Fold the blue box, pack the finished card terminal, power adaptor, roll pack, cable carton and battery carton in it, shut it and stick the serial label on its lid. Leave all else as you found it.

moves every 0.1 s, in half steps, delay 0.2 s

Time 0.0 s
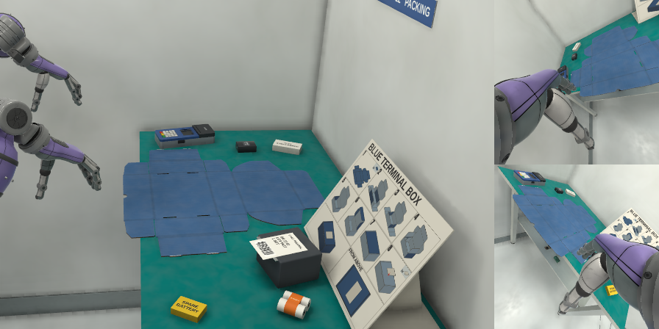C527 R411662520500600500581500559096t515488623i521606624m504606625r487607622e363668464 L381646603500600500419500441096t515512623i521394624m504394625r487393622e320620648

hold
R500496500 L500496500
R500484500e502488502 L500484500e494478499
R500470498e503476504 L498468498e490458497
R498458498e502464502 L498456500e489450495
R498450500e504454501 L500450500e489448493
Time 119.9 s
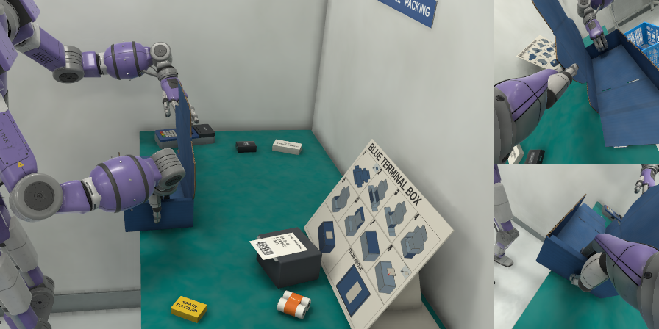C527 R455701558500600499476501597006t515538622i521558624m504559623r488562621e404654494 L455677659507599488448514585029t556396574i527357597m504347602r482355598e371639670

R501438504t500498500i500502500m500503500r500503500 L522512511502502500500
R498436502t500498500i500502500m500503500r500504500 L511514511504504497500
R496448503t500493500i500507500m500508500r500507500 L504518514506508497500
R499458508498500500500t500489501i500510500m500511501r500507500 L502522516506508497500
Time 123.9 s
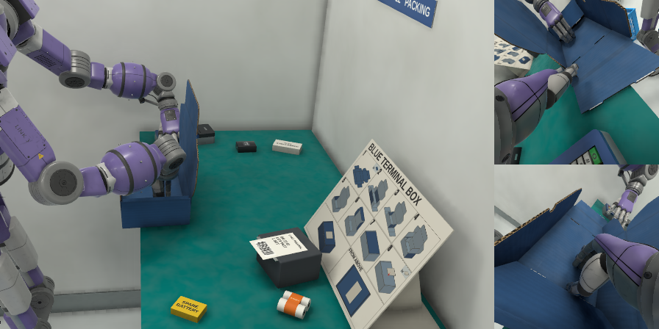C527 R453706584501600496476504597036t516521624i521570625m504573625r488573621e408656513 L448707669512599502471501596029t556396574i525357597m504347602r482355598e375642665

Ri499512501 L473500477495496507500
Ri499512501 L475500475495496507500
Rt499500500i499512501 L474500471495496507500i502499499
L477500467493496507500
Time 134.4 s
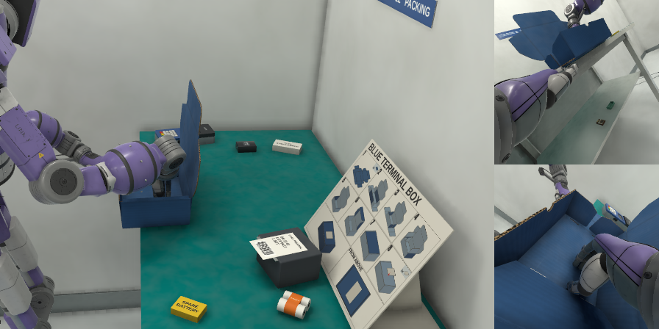C527 R453706585501600497476504597033t515524624i521571625m504572625r488573621e408655513 L403733646549582470430557543029t556396574i526357597m504347602r482355598e323661638

L502474498
L502470500
L504472501500502502500
L509470505503508506500
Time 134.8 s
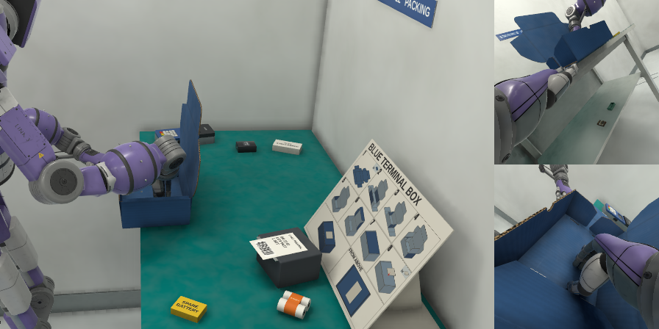C527 R453706585501600497476504597033t515524624i521571625m504572625r488573621e408655513 L403729645548582470430557544029t556396574i526357597m504347603r482355598e319660638

L515468508505514507500m500499498
L520466512507518507500
L522466511507520509500m500498497
L524468511507522509500m499498498
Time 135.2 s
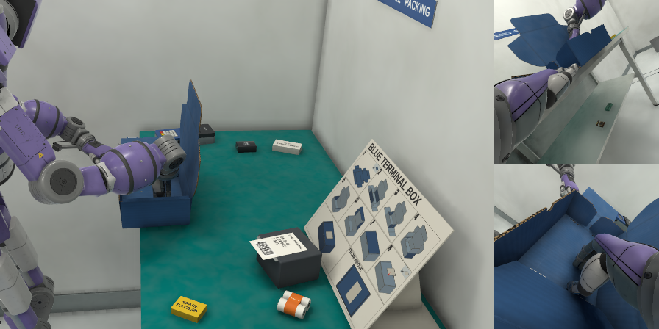C527 R453706585501600497476504597033t515523624i521571625m504571625r488573621e408655513 L405723647541586470432551552027t556396574i527359600m505348603r482355598e318657644

L526472511505524507500i500497497
L526474511505524507500i500497496
L526474511507524507500i500496496m500497497
L530474510509524507500i500496495
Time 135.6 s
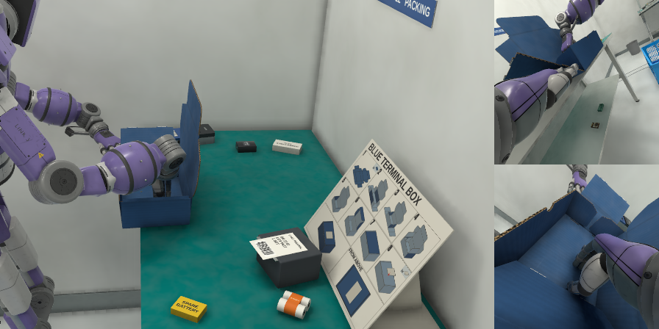C527 R453706585501600496476504597033t515523624i521571625m504571625r488573621e408655513 L410717650530590468439543567028t556396574i527359599m504348603r482355598e324653654

L533476508507526507500
L535478503507524505500i500497497m500497496
L537478503507524505500
L534478500507522505500i500501502
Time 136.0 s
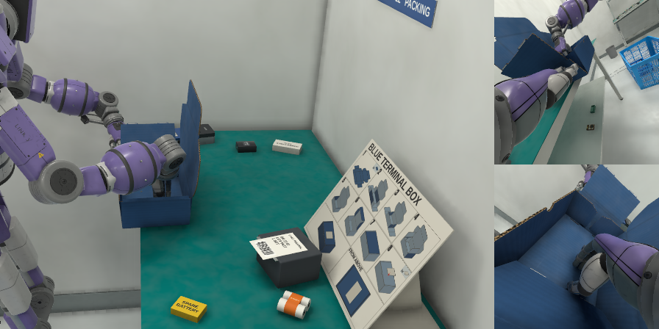C527 R453706585501600496476504597033t515523624i521571625m504571625r488573621e408655513 L416711651519593470451536580030t556396574i527355594m504347603r482355598e335651662

L532480498509520505500i500503503
L534482496509520505500i500502502
L533482494508520503500
L524472497506514503500i501500500
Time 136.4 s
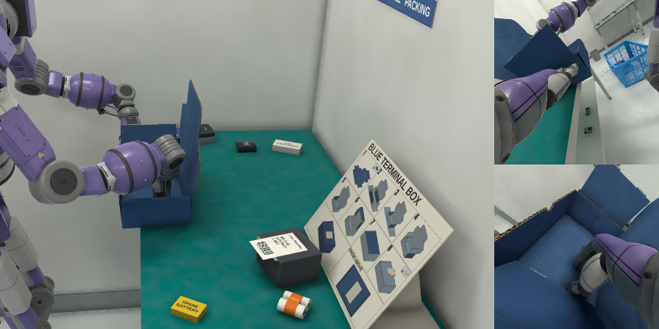C527 R453706585501600496476504597033t515523624i521571625m504571625r488573621e408655513 L423707651511596473464529589030t556396574i527356597m505346601r482355598e346649666

L512460502504508503500i500500501e509482521
L506456501504506501500
L508456501504504501500m500499498
L510458499504504501500i500500499
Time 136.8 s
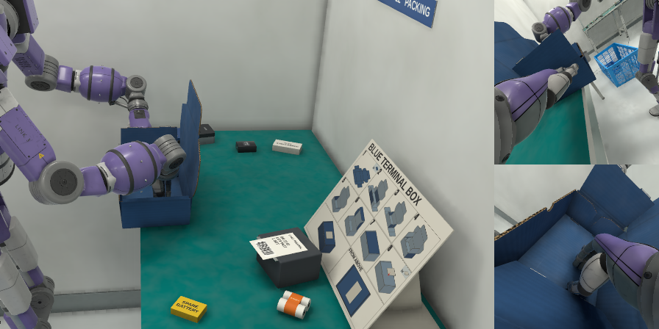C527 R453706585501600497476504597033t515523624i521570625m504571625r488573621e409656513 L426698651507597477472524593030t556396574i527356597m504346601r482355598e350646669

L512460496504506501500i500499498m500499499
L512460496506506501500m500499500
L513458494508504501500i500499498
L515458490506504503500
